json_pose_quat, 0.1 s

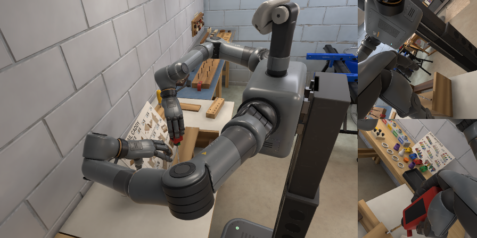R 364 127 323, -7 6 -100, -55 83 9, 31, tips -4 20 120, 25 62 123, 6 73 125, -14 68 122. L 381 298 300, -1 -38 -93, 74 62 -26, 96, tips 16 10 123, 29 -103 124, 6 -103 125, -18 -103 121. Base. Camera -7 775 892, 41 -72 -57, -89 -44 -8
{"right": {"position": [0.364, 0.127, 0.323], "rotation": [0.023, 0.291, -0.956, -0.041], "gripper": 0.031, "thumb": [-0.004, 0.020, 0.120], "index": [0.025, 0.062, 0.123], "middle": [0.006, 0.073, 0.125], "ring": [-0.014, 0.068, 0.122]}, "left": {"position": [0.381, 0.298, 0.300], "rotation": [0.073, 0.399, 0.896, -0.179], "gripper": 0.096, "thumb": [0.016, 0.010, 0.123], "index": [0.029, -0.103, 0.124], "middle": [0.006, -0.103, 0.125], "ring": [-0.018, -0.103, 0.121]}, "base": [0.000, 0.000, 0.000]}

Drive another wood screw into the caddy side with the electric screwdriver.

{"right": {"position": [0.363, 0.127, 0.319], "rotation": [0.023, 0.295, -0.954, -0.041], "gripper": 0.016, "thumb": [0.016, 0.070, 0.100], "index": [0.023, 0.037, 0.110], "middle": [0.006, 0.052, 0.117], "ring": [-0.013, 0.060, 0.120]}, "left": {"thumb": [0.017, 0.010, 0.123], "index": [0.029, -0.104, 0.125]}}
